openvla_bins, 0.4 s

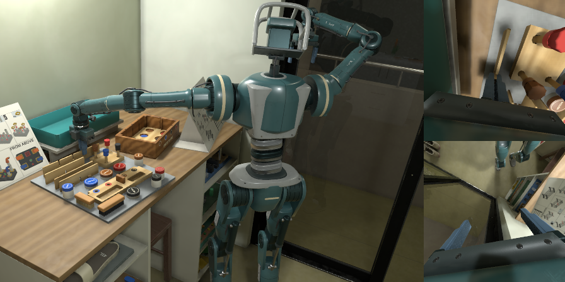R 426 -385 1800, -7 90 43, -97 5 -26, 110. L -579 48 1709, -7 90 42, 85 28 -46, 4. Base. Camera 869, 7 -90 -43

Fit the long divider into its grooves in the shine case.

128 128 128 128 128 128 255 130 107 119 128 128 128 0 128 128 128
